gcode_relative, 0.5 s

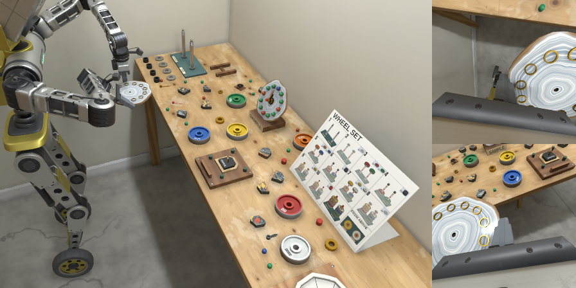R 412 -104 159, 71 -8 -70, -7 -100 5, 0. L 406 99 153, -1 6 -100, 2 -100 -6, 0. Base. Camera 382 -1423 1088, 22 71 -66, 96 -28 2

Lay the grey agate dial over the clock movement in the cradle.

T1 G91 G1 X0.1 Y-0.7 Z0.1 A0.0 B0.0 C0.0 S0.8
T2 G91 G1 X-0.4 Y-0.6 Z0.4 A-0.3 B-0.1 C-0.3 S0.0
M100 (base) 0.0 0.0 -15.2
